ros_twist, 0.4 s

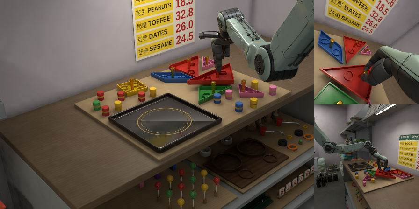R 625 -493 86, 2 -4 -100, 59 -80 4, 3, tips 20 39 148, 22 70 150, 8 52 83, -13 49 73. Base. Camera -104 876 726, 54 -71 -46, -81 -59 -4

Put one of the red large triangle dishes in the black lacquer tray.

twist: {linear: {x: 0.009, y: 0.179, z: 0.084}, angular: {x: 0.01, y: -0.02, z: 0.61}}
gripper: {position: 0.000}
thumb: {thumb_x: -0.002, thumb_y: 0.002, thumb_z: -0.001}
index: {index_x: 0.000, index_y: 0.000, index_z: 0.000}
middle: {middle_x: 0.000, middle_y: 0.002, middle_z: -0.006}
ring: {ring_x: 0.000, ring_y: 0.003, ring_z: -0.005}
cmd_vel: {linear: {x: 0.000, y: 0.000}, angular: {z: 0.000}}
